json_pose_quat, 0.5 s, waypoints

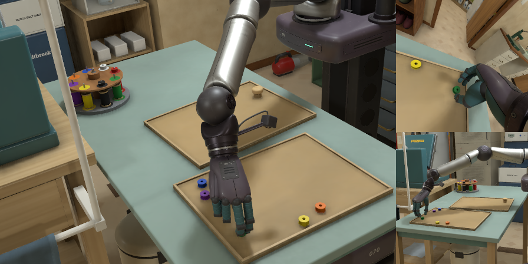R 653 475 820, 0 0 -100, 37 93 0, 29, tips 15 25 124, 24 69 125, 7 68 125, -10 40 66, -21 39 60. Base. Camera 1058 1156 1501, -38 -77 -51, -87 49 -10
{"arm": {"position": [0.653, 0.475, 0.820], "rotation": [0.000, -0.186, -0.983, 0.002], "gripper": 0.029, "thumb": [0.015, 0.025, 0.124], "index": [0.024, 0.069, 0.125], "middle": [0.007, 0.068, 0.125], "ring": [-0.010, 0.040, 0.066], "little": [-0.021, 0.039, 0.060]}, "base": [0.000, 0.000, 0.000]}

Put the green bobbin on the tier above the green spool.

{"arm": {"position": [0.653, 0.475, 0.803], "gripper": 0.017, "thumb": [0.015, 0.030, 0.124], "index": [0.024, 0.063, 0.125], "middle": [0.007, 0.061, 0.126]}}
